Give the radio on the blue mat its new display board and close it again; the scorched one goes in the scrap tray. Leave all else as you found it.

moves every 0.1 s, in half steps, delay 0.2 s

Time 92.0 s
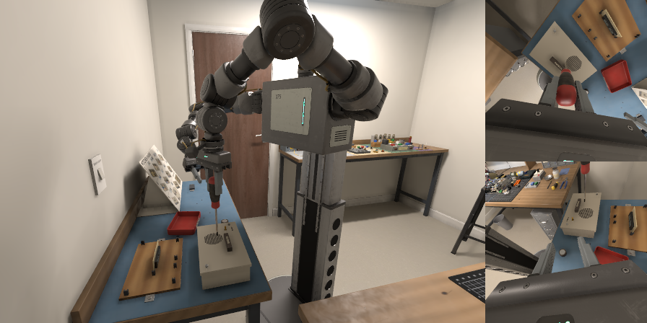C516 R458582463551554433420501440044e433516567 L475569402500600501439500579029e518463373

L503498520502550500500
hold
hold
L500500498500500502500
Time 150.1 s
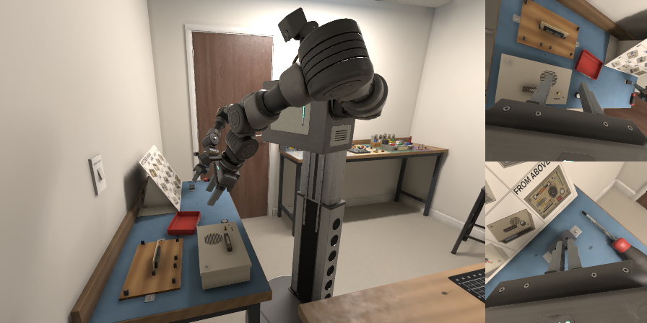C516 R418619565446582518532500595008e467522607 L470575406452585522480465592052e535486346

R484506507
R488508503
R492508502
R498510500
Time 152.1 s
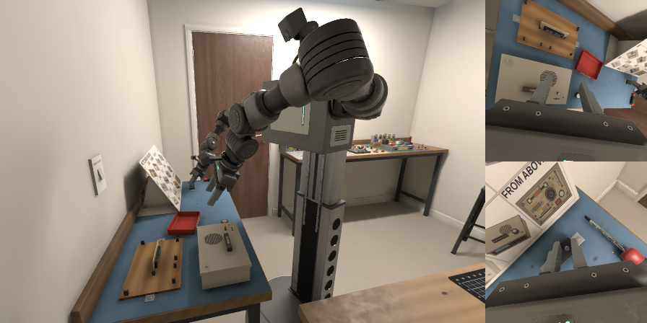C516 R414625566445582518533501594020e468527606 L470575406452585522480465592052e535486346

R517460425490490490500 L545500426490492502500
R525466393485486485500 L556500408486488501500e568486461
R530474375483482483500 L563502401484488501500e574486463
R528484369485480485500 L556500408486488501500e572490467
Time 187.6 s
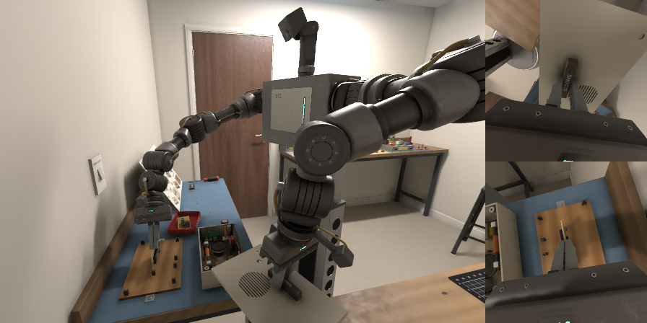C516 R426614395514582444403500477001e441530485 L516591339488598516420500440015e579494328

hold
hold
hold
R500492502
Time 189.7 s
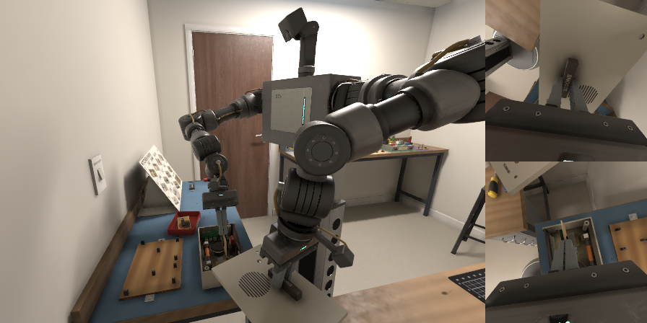C516 R485600392514582444403499475001e443529482 L516591339488598516420500440015e579494328

hold
R504500500
hold
hold
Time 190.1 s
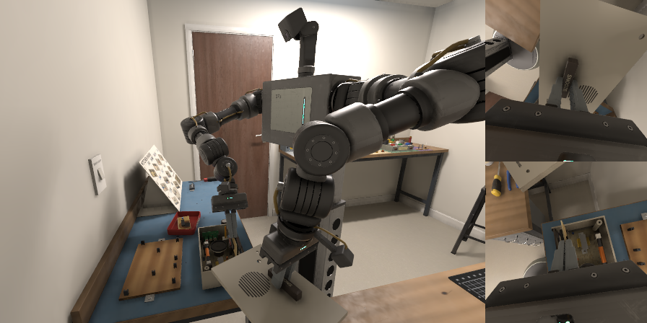C516 R489602392514582444403500475001e445530480 L516591339488598516420500440015e579494328

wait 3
R498510500
R498522500
R500530500
R500528500
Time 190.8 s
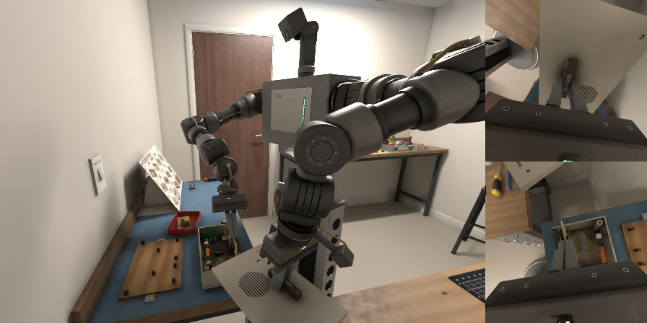C516 R489603392514582444403500475001e445531480 L516591339488598516420500440015e579494328

R500524500
R500522502
R502518502
R500516502
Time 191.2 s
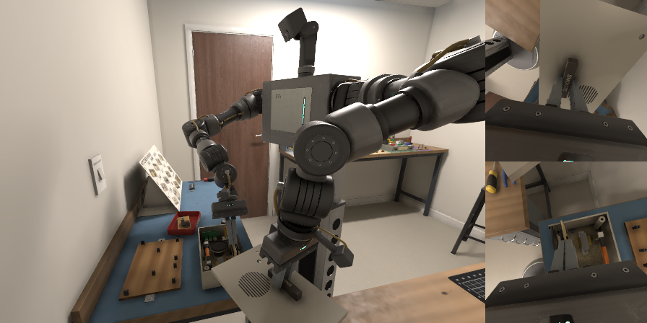C516 R489609391514582444403500475001e446535481 L516591339488598516420500440015e579494328

hold
hold
hold
R498508502
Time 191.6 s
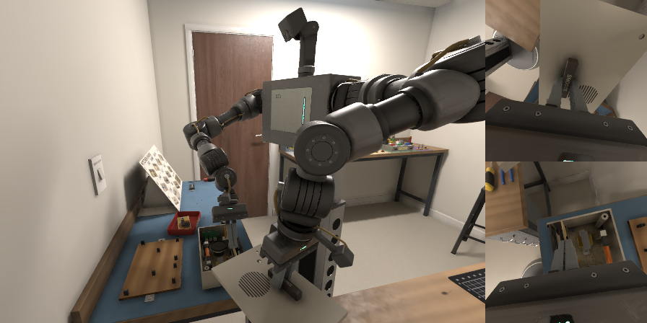C516 R489611391514582444403500475001e447536481 L516591339488598516420500440015e579494328

R498516502
R498524502500500500500
R498522502
R498520502
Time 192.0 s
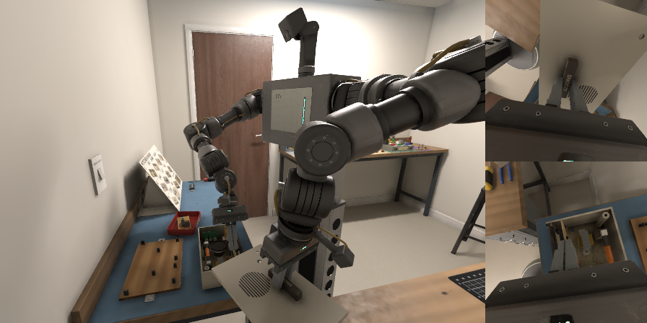C516 R489613391514582444403500475001e447537481 L516591339488598516420500440015e579494328

R498516502
R498514502
R498512502
R498508502
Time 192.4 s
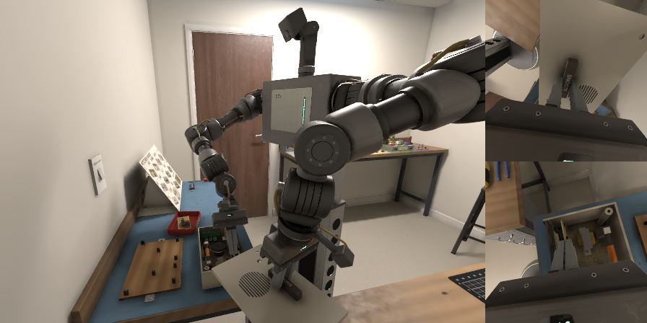C516 R489617391514581444403500475001e448540482 L516591339488598516420500440015e579494328

R498506502
hold
hold
hold
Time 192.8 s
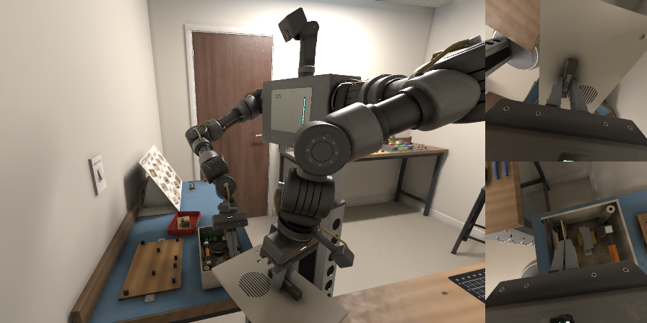C516 R489619391514582444403500476001e449541482 L516591339488598516420500440015e579494328

R498500502500500500515
hold
hold
hold
hold
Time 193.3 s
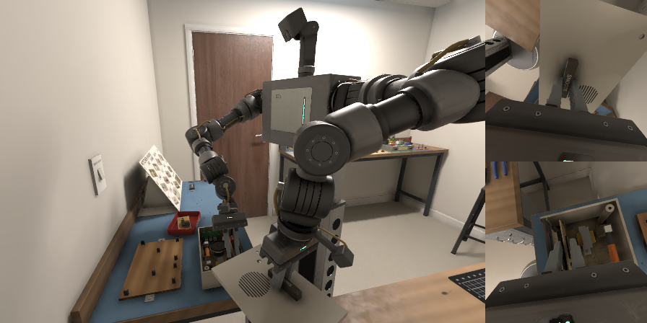C516 R489619392514582444403500476016e449541482 L516591339488598516420500440015e579494328

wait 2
R500484500 L495500512
R496468504500502500500 L487500527500504500500
R479452523500514500500 L474502553500508500500
R456444546502530500500 L463504576500514500500
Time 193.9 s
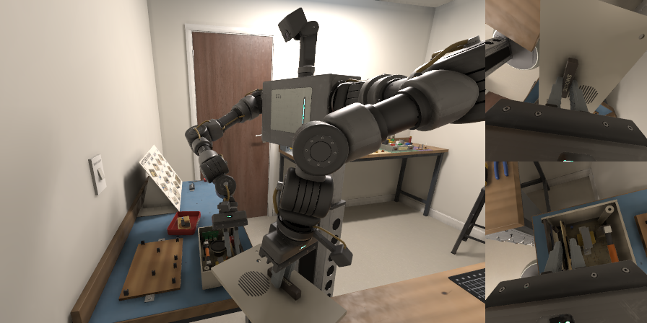C516 R489617391514581444403500476016e449541482 L516591340488598516420500441015e579494328

R433440565500544500500 L454506596500516500500
R420440579500552500500 L447506606500518502500e421502520
R416444584500556500500 L447508606500518502500
R416446584502558500500 L449512606500518500500
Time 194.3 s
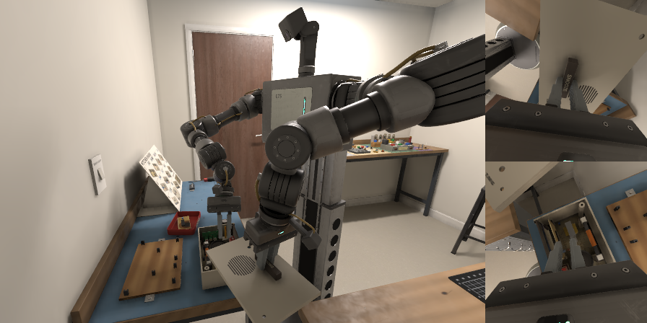C516 R478605403499582442400500502016e440534492 L507593358490598517414500450015e566495330

R422450579502554500500e471454533 L449518606500518500500
R429454571502548500500e477450521 L449522604500518502500
R441464559502540500500e481458513 L449530602500518502500
R454472548500532500500e490464508 L452536598500518500500
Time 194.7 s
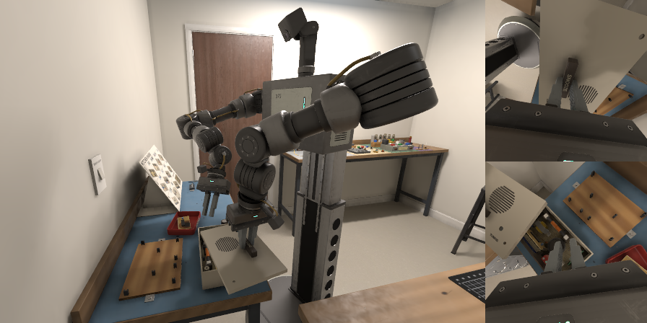C516 R463594418479582446407501537016e433526500 L496596379492598518408499461015e548498337

R469482533500522500500e496474502 L456538588500516500500
R479488521502514500500e498482498 L462534578500514502500
R492494510 L469528563500510502500
L476524549500508502500
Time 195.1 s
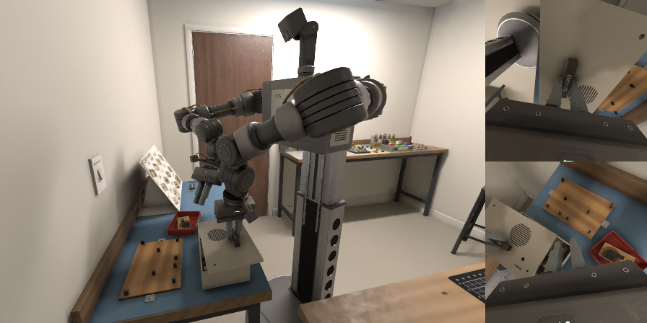C516 R455590426471582451415501552016e432521501 L487603396494598519404499471015e532504347

L485514531500506500500
L491508520
L496502510500502500500
hold
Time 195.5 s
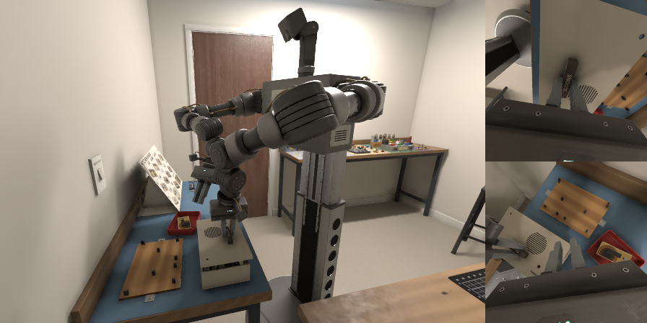C516 R455590426470582451415500553016e432520501 L484607403494598519403499475015e526508352

R500500500
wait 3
L500500500502502500500
L500502500
L500508500
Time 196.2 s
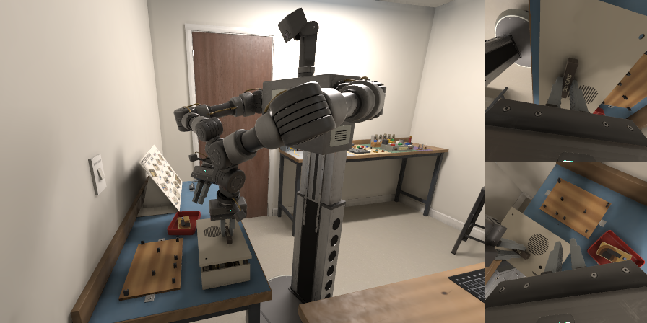C516 R455590426470582451415500553016e432520501 L483607404494598519403499476015e525508353

L500514500
L500516500
L500514502
L500510502
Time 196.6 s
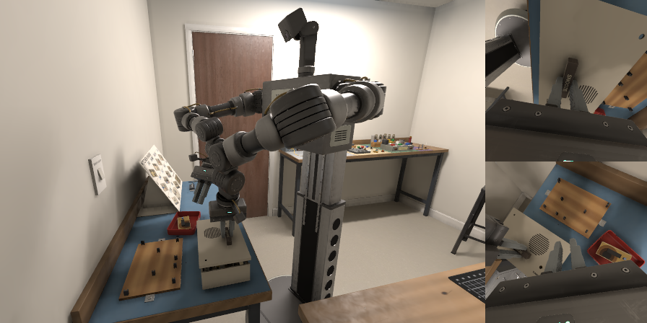C516 R455590426470582451415500553016e432520501 L483609404495598520403499477015e525510354

L498506502498500498500
L498502502498500494500
L498500502498500494500
L498500502498500494500
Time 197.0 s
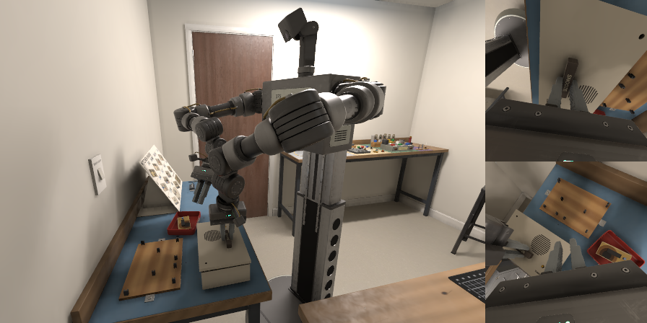C516 R455590426470582451415500553016e432520501 L483611404495598520403500477015e525511354

L498500502498500496500
L504500500
L506500498
L508502496
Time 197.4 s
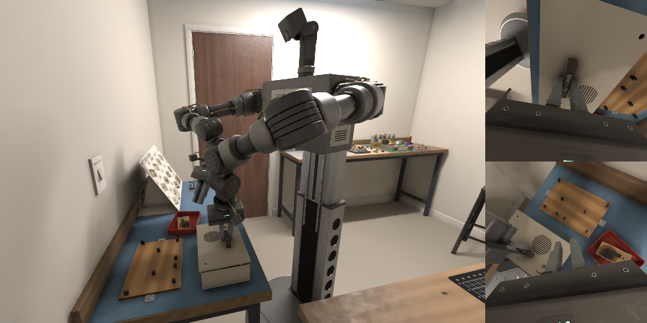C516 R455590426470582452415500553016e432520501 L483611404499598518403504477015e522511357

L506504496500500502500
L504508498502500504500e508502492
L504510500502502506500e508504492
L502510500502502504500e504506496
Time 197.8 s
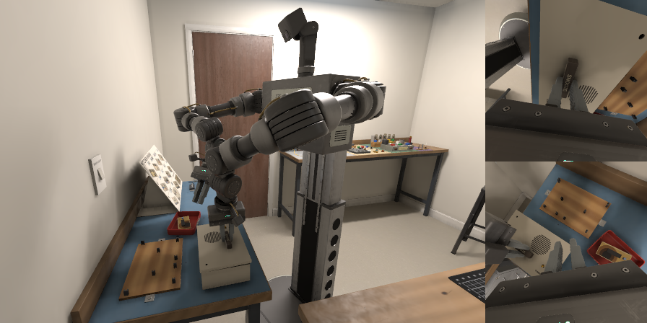C516 R455590426470582451415500553016e432520501 L484612404498598518403503476015e523511356

L502510500502502504500
L500506502
hold
L500504502
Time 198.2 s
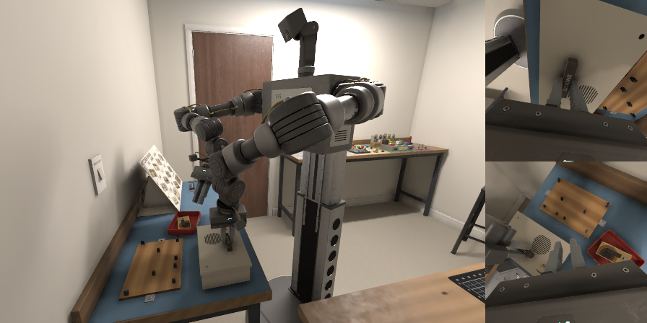C516 R455590426470582452415500553016e432520501 L484614404495598520403500476015e525513354

hold
hold
L500504502500502502519
hold
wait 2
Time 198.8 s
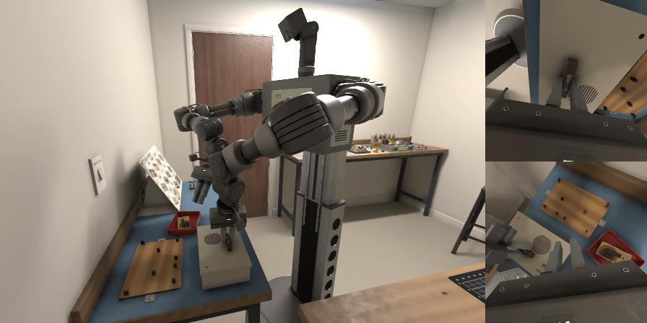C516 R455590426470582451415500553016e432520501 L484614404495598520403500476015e525513354

L500502502500500500500
hold
hold
L500502500
hold
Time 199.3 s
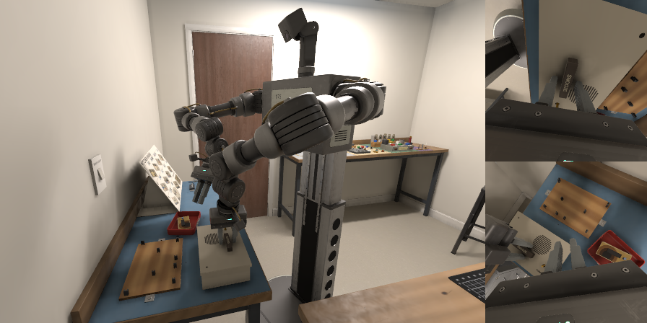C516 R455590426470582451415500553016e432520501 L484614404495598520403499477034e525513355

hold
R497504514500504500504e496486502 L500488500
R492508534500508500500e494476510 L500474500
R483514565500514502500e487478527 L500458500
R476520591500520502500e484476537 L500450502
R471524613500524500500e486482553 L500450502
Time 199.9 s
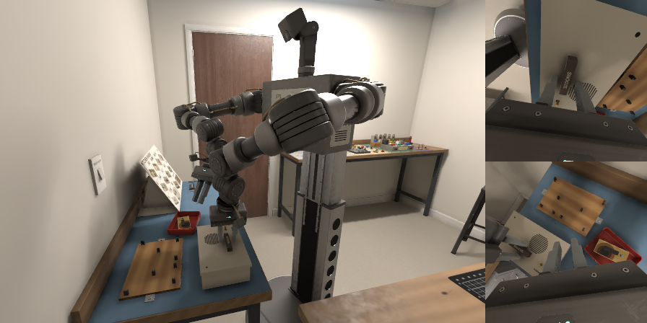C516 R453591432468582453418500557020e430517503 L484610404495598520403499477034e525510354

R471526621500526500500e484476553 L500454502
R468528627500528500500e487486561 L500464500
R468528627502528500500e489498570 L500470500
R468528625502528500500e492514584 L500480500
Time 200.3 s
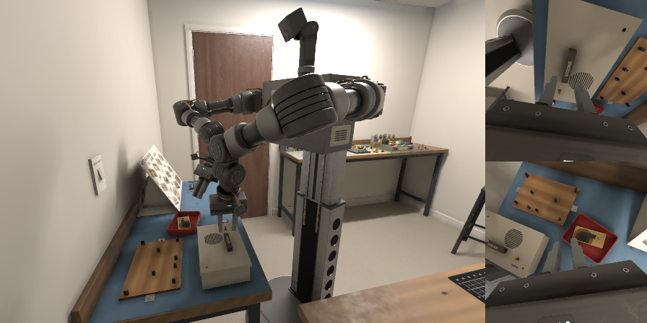C516 R448596455460582459429500570020e427513514 L483601404494598520403499477034e526503353

R468528625502528500500e495522602 L500486500
R468528627500528500500e508530632
R468528627500528500500e521534663
R470530625500528500500e544538688
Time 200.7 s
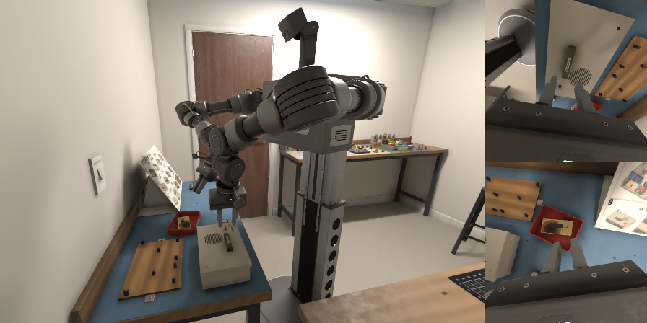C516 R442601476454582467441500581020e426516528 L484598404494598520403499477034e526501352

R470530625502528500500
R470528627500528500500
R470524625500526502500
R466522627500526502500
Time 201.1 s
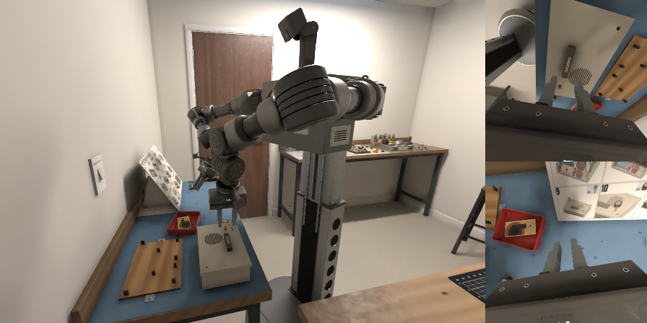C516 R436607501448582477458499591020e433522562 L483598404495598520403499477034e526501352

R466520625500526502500
R466522623500526502500 L500500498
R468526623500526502500
R471524613500524502500
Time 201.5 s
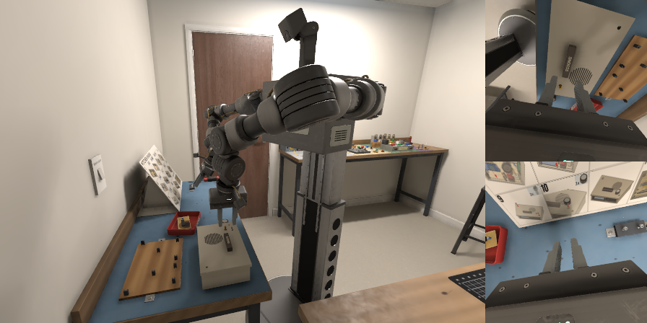C516 R429613530444582489478499598020e454519596 L484598404495598520403499477034e526501352

R475522605500524500500
R480518587498520500500
R485514569500516500500
R490510546500510500500
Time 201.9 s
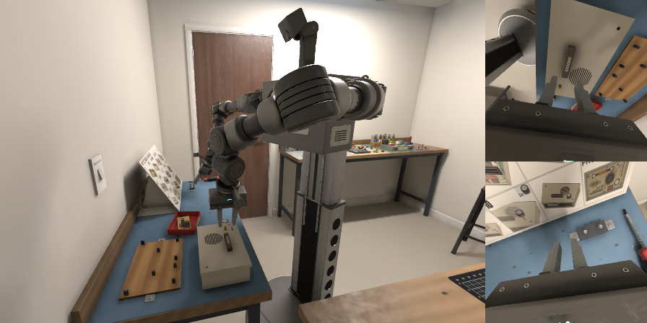C516 R424617548443582496492499600020e459515602 L484598404495598520403499477034e526501352

R495506528500506500500
hold
hold
R500500500
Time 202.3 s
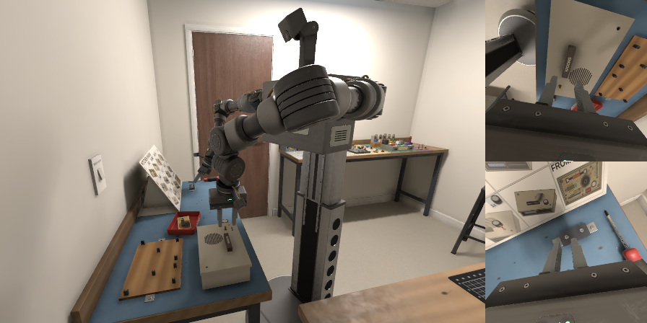C516 R422619557443582500498499600020e462513605 L484598404495598520403499477034e526501352

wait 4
R496500498
R492502498
R486506497
R482508499
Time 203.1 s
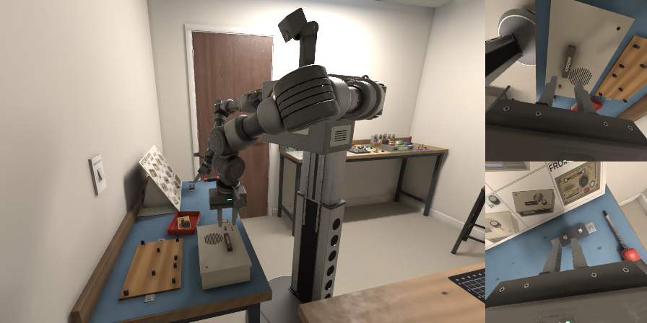C516 R422619557443582500499499600020e462513605 L484598404495598520403499477034e526501352

R478508499
R478508499
R482512499
R486512499
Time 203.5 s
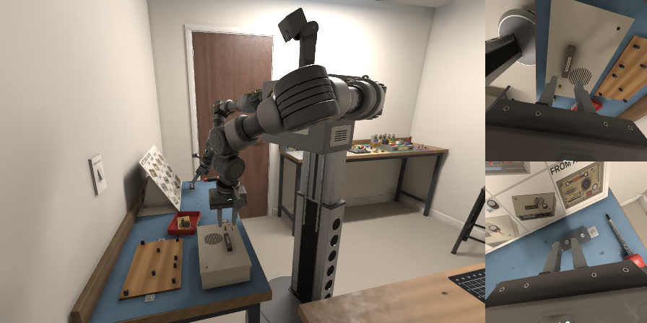C516 R419620557443582500499499600020e461514604 L484598404495598520403499477034e526501352

R494512500
R498510500
R502510500
R500510500
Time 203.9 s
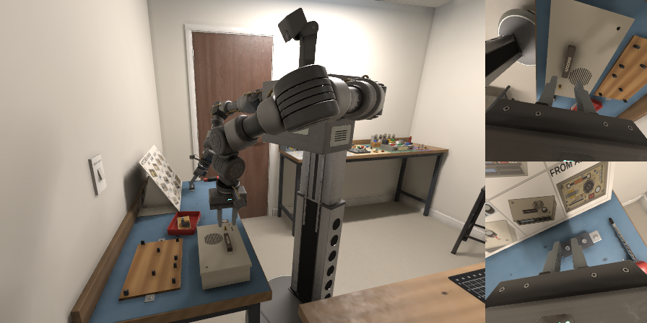C516 R416622557443582500499499600020e459515602 L484598404495598520403499477034e526501352

R500510500
R500510500
R502508500
hold
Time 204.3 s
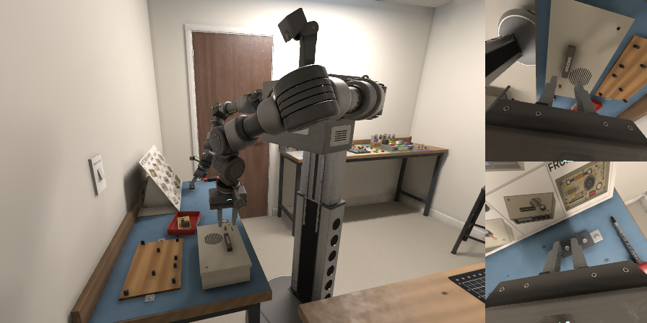C516 R416625557443582500499499600020e459517602 L484598404495598520403499477034e526501352

hold
hold
R500498500500500500480
hold
hold
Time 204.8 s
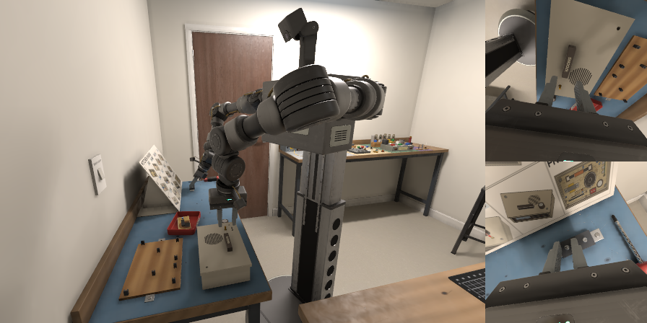C516 R416626557443582500499499600020e459518601 L484598404495598520403499477034e526501352

hold
R500500500
hold
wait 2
R500498500
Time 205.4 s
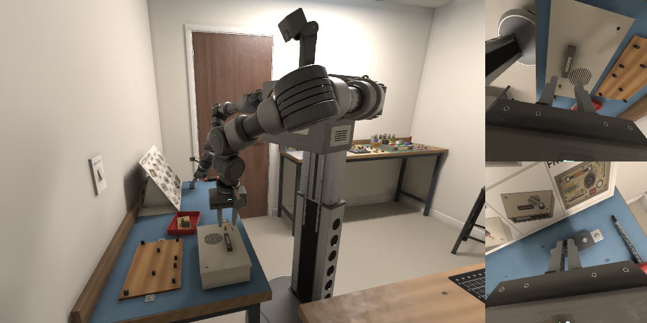C516 R416625557443582500499499600008e459518601 L484598404495598520403499477034e526501352

R500494500
R500488500
R500486500
R502486498
R500488498
R500490500
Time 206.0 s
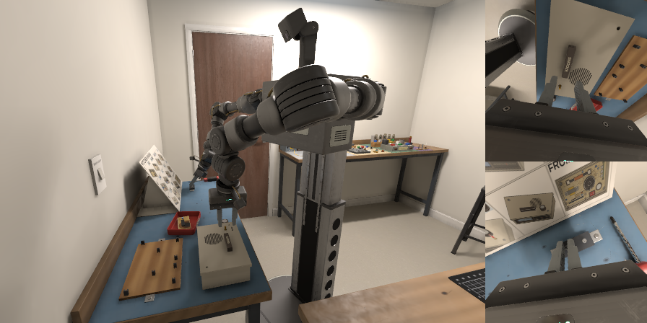C516 R416624557443582500499499600008e459516602 L484598404495598520403499477034e526501352

R500492500
hold
R500498500
hold
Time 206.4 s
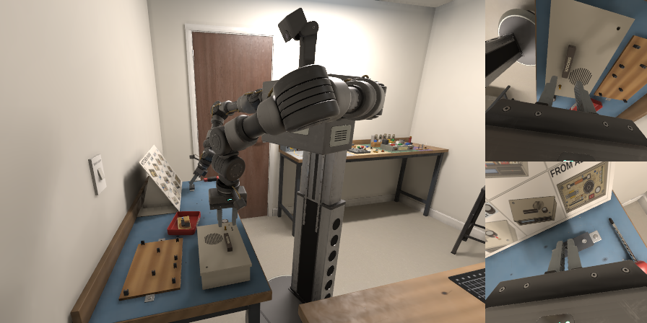C516 R416622557443582500498499600008e460515603 L484598404495598520403499477034e526501352

hold
R500490500 L502494490496506502500
R502480496 L507484474492512504500
R507472480500496500500 L516468451484526507500
R514472459500490500500 L523454429477536511500
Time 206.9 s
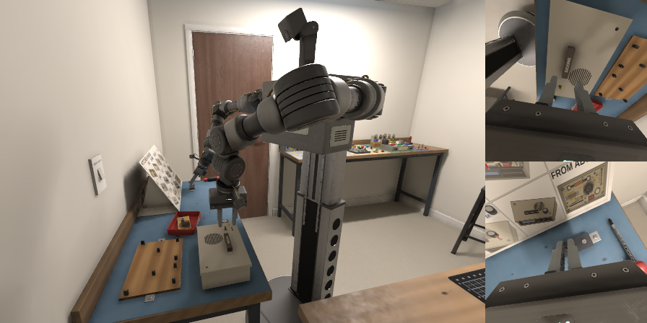C516 R416620557443582500499499600008e460514603 L484597402494598518402498480034e527499352

R523476423500482500500 L528444411471546513500
R531480393500476500500e469520471 L528440407469548515500e545426474
R536484375500472500500 L526444411469546513500
R536482371500472500500 L522448421471542513500
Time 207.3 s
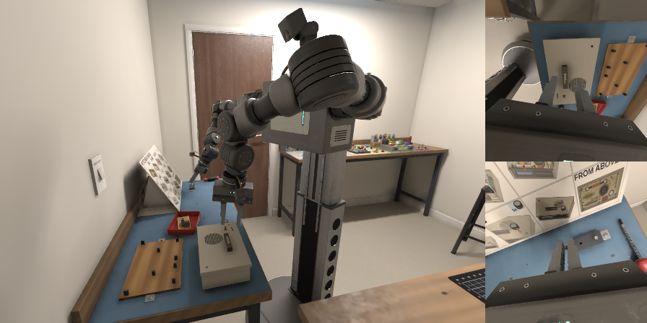C516 R420615543443582494488499599008e458515601 L489587387489599502401488510034e534487347

R540484374500472500500 L519458437478534509500
R540482372500472500500 L516466449482526507500
R540484372500470500500e442536413 L510478464488518503500
R540484370500470500500e433530393 L505486478492512504500
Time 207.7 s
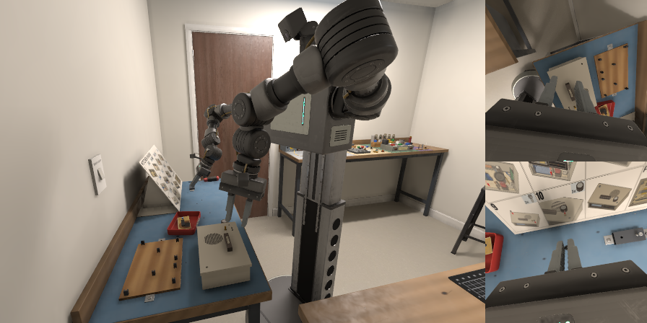C516 R427612522445582485471499596008e451520593 L493579374481598491407485534034e541480344

R538486372500470500500e432524373 L500494490
R538486372500472498500 L500498496
R538490376500472498500
R540490376502472500500
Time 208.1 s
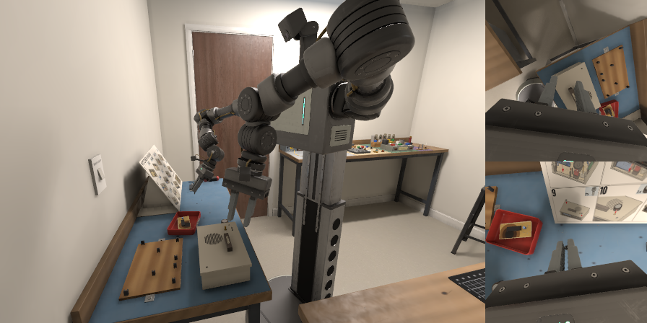C516 R434609496449582473452499588008e439527574 L494576370478597488410485541034e545477342

R542494374502472500500
R540494372500472500500e482504359
R540498374500472500500e493504382
R542496376500470500500
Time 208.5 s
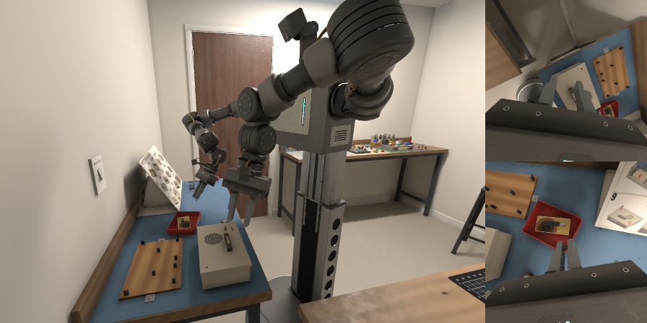C516 R442607471455582464436499577008e430529543 L494576370479597488410485541034e545477342

R544496374500470500500
R542496374500470500500
R542496374500472500500
R542496372498472500500e520500413
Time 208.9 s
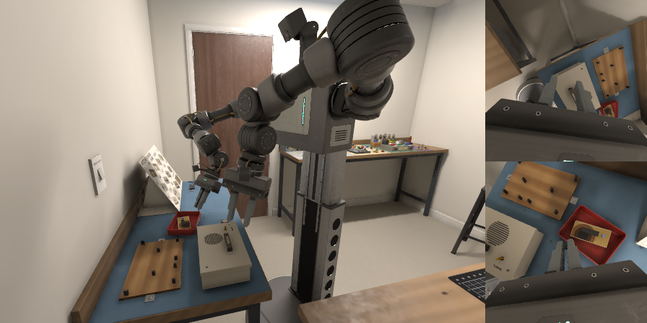C516 R450607446463582456422498563008e430530520 L494576370479597488410485541034e545477342

R544496372498470500500
R542496374498470500500
R542496376500470498500
R542496378500472498500
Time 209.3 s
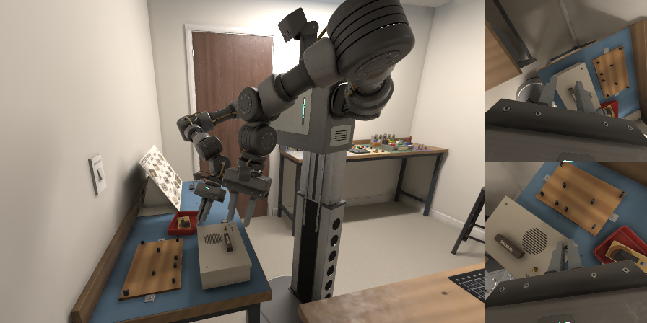C516 R459606421472582450411498546008e434531502 L494576370479597488410485541034e545477342

R541494380498472500500
R539496386498474500500
R530496405498478500500
R523496425500482500500
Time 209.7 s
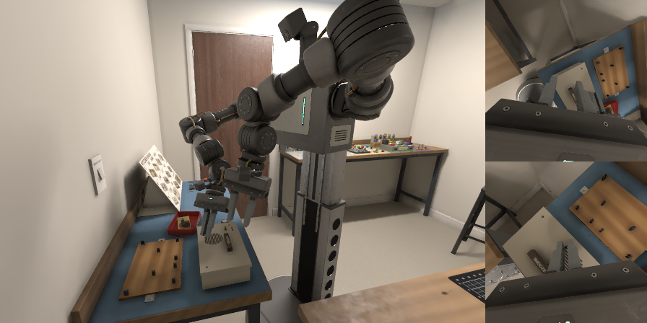C516 R468606394484582445404499527008e444530482 L494576370479597488410485541034e545477342

R514498451500488500500
R509500470498492500500
R505500486
hold
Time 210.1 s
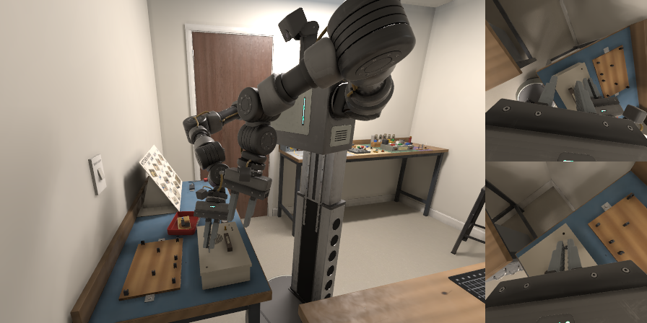C516 R472605382489582444402499517008e449529474 L494576370478597488410485541034e545477342

R500498500500500500500
hold
hold
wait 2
R498502496
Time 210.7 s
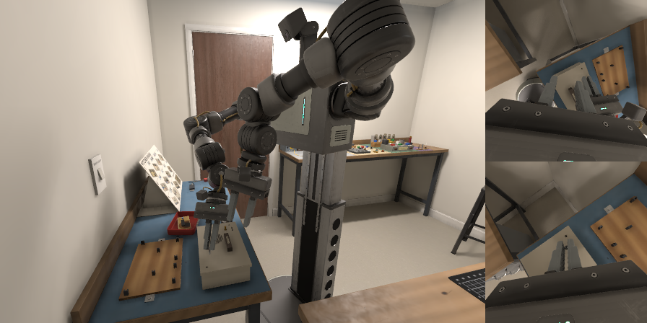C516 R472605382490582443401499517008e449529474 L494576370479597488410485541034e545477342

R498504492
R499504484
R497504478
R497506474
R495508474
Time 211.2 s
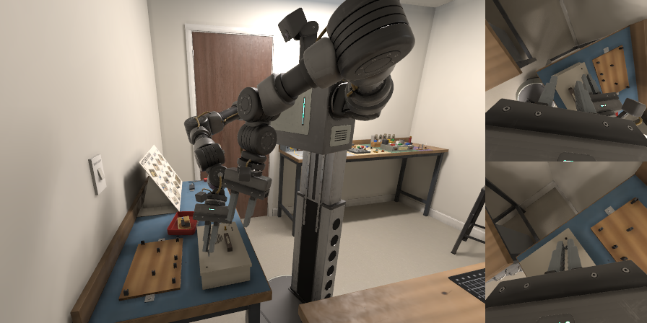C516 R471606379490582443401499517008e451530472 L494576370479597488410485541034e545477342

R497508480
R499508486
R498510494
R500510498
